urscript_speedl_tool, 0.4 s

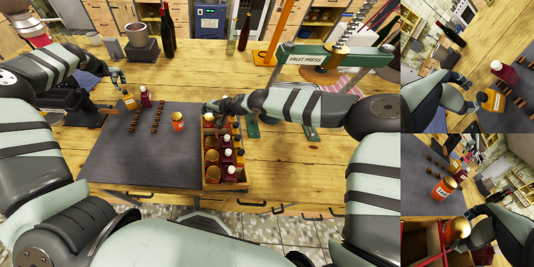R 43 500 429, -10 99 12, -65 -16 75, 60, tips 13 3 105, 20 76 105, 5 76 105, -9 34 55. L -375 450 583, 0 100 0, -8 0 -100, 35, tips 12 -15 105, 20 -63 106, 6 -63 106, -8 -34 55. Base. Head 13 56. Camera 621, 0 83 56, 100 0 0

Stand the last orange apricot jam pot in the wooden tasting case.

speedl(in_tool([0.026, 0.037, -0.066, 0.00, 0.01, -0.06]), a=5) # right
rq_move(58) # right
set_thumb([0.000, -0.003, 0.000]) # right
set_index([0.000, 0.003, 0.000]) # right
set_middle([0.000, 0.000, 0.000]) # right
set_ring([0.000, 0.000, 0.000]) # right
speedl(in_tool([0.000, 0.000, 0.000, 0.00, 0.00, 0.00]), a=5) # left
rq_move(142) # left
set_thumb([0.000, 0.000, 0.000]) # left
set_index([0.000, 0.000, 0.000]) # left
set_middle([0.000, 0.000, 0.000]) # left
set_ring([0.000, 0.000, 0.000]) # left
set_base([0.000, 0.000, 0.000])
set_head([0.00, 0.00])
